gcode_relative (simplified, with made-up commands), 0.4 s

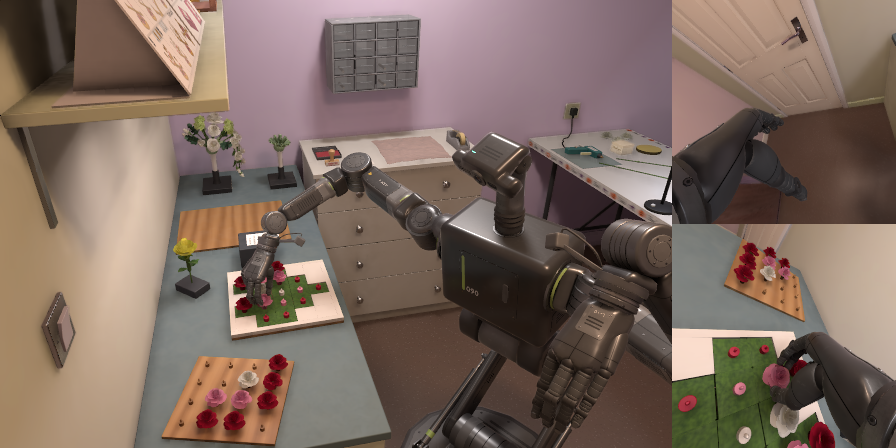R 376 -569 61, 0 -1 -100, 94 34 0, 33, tips 15 21 124, 24 69 125, 6 70 125, -10 42 60, -21 40 54. L 454 329 420, 0 0 -100, -100 0 0, 96, tips 15 12 123, 21 -106 124, 4 -106 125, -13 -107 122, -28 -104 102. Base. Camera 1027 518 973, -58 -66 -48, -75 67 -3

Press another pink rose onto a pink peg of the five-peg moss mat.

T1 G91 G1 X0.0 Y0.3 Z2.4 A0.0 B0.0 C0.0 S34.9
T1 M100 (thumb) -0.3 -8.4 1.1
T1 M100 (index) 0.6 4.7 0.4
T1 M100 (middle) -0.3 5.4 1.2
T1 M100 (little) -0.5 -0.2 -0.9
T2 G91 G1 X-0.3 Y0.5 Z0.0
